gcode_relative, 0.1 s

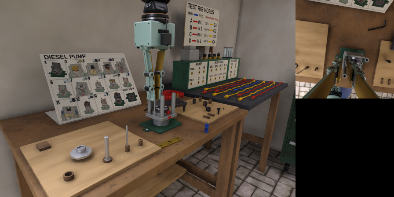R 612 -29 123, 0 0 -100, 3 -100 0, 16. Camera 141 435 283, 71 -65 -26, -68 -74 1

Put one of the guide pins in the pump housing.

G91 G1 X0.0 Y0.0 Z0.0 A0.0 B0.0 C0.0 S16.0
